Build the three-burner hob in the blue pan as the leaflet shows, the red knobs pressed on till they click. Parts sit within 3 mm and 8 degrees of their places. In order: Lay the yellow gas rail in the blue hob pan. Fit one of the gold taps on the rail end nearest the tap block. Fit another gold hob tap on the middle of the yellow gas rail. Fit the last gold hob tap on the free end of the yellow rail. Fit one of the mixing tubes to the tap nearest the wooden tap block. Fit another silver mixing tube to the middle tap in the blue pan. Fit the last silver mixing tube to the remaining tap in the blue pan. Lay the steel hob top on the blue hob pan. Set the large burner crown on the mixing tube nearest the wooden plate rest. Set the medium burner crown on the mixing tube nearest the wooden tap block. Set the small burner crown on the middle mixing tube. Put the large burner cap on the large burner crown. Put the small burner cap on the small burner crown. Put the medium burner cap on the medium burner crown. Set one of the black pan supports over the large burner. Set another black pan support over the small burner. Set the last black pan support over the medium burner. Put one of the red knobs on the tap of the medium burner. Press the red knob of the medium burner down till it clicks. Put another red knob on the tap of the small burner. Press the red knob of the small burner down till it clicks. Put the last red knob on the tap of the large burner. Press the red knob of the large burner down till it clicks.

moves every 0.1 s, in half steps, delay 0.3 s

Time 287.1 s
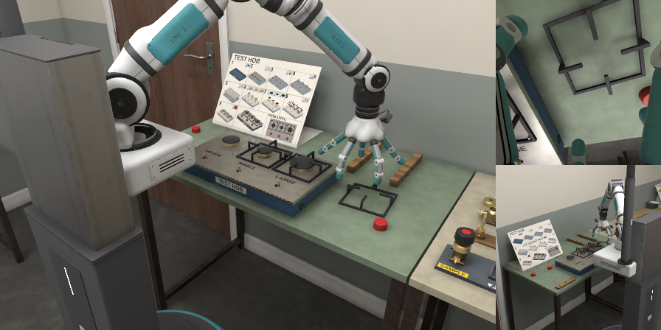C528 R581636488500600500471500404146t500419647i608465633m547565647r452566646l387463629e498512473

R508540492
R498526498
hold
hold
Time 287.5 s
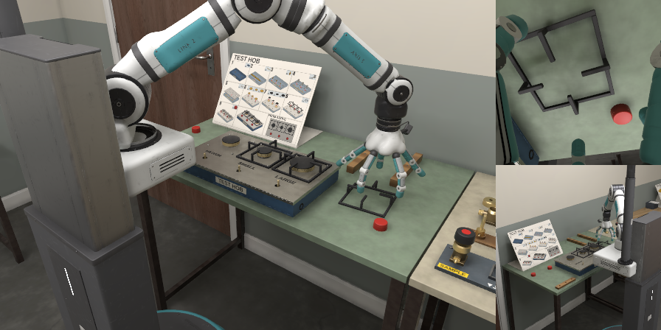C528 R591642482500600500472500404146t500419647i608465633m547565647r452566646l387463629e506522470

R498496500
hold
R498508502
R496526502
R498536502500498500500
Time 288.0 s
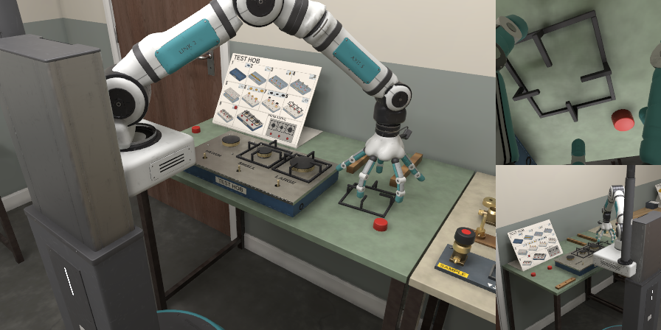C528 R591645481500600500472500404146t500419647i608465633m547565647r452566646l387463629e508524470

R498538502
R498528500
hold
hold
